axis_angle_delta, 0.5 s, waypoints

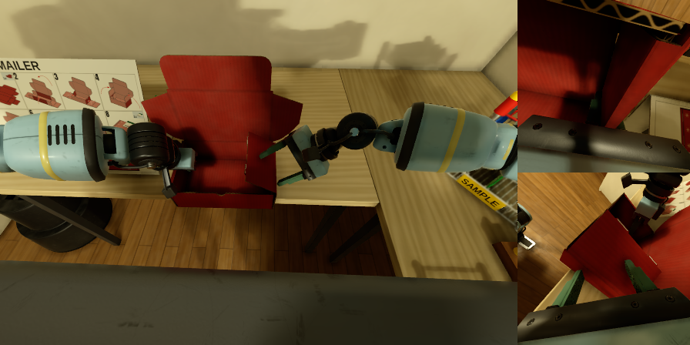R 484 -23 894, 0 75 -66, 52 56 64, 74. L 527 229 826, 41 1 -91, -1 100 0, 9. Base. Head 2 56. Camera 169 2 1333, 56 2 -83, 4 -100 0

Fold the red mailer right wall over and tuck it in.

right position: 0.3 0.9 -0.4; rotation: -0.61 -0.59 0.53 16.2; gripper: 6.7
left position: -0.1 0.1 -0.9; rotation: -0.30 -0.79 -0.53 1.0; gripper: 0.4
base: 0.0 0.0 0.0
